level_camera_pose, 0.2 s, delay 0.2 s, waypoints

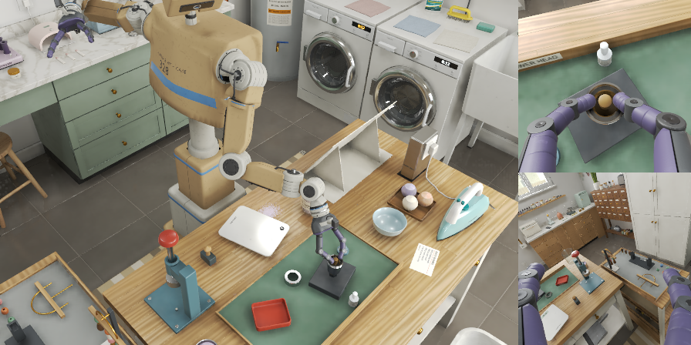R -589 773 1441, 17 27 -95, -94 33 -7, 126, tips 0 -74 146, 0 74 147. L 265 1274 1003, 34 75 -56, -86 0 -51, 18, tips 0 17 146, 0 -17 146. Base. Camera 1392, 1 67 74, 100 -2 0
R353693610517527405406533493126t500500500i500500500 L566818501534575444414500449018t500500500i500500500 B500500500

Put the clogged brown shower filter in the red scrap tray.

L566819501533576444414500449000t500494501i500505501
